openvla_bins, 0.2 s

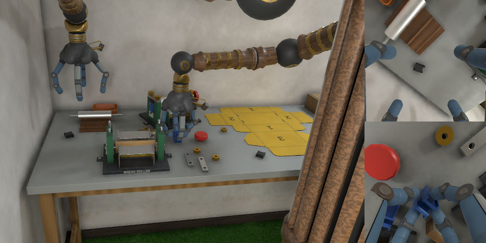R -18 47 1240, -6 91 42, -98 3 -22, 33, tips 0 -27 179, 26 0 179, 0 26 179, -27 0 179. L -381 -122 1191, -6 90 42, 98 -3 20, 134, tips 0 77 179, 76 0 178, 1 -77 179, -76 0 179. Base. Camera 594, 6 -91 -41

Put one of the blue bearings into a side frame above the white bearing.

128 128 128 128 128 128 32 128 131 128 125 128 128 128 125 128 132 128 128 128 128 128 128 128 128 174 128 128 128 128 128 128 128 128 128 128 128 128 128 128 128
